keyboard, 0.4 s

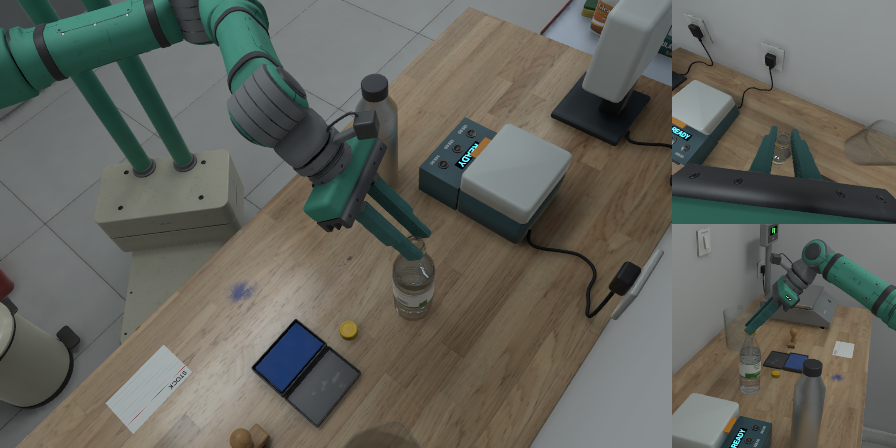R 38 645 369, 60 76 -24, -38 0 -93, 25. Camera 862, -9 84 53, 99 11 0

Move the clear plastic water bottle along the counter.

> f1 z27
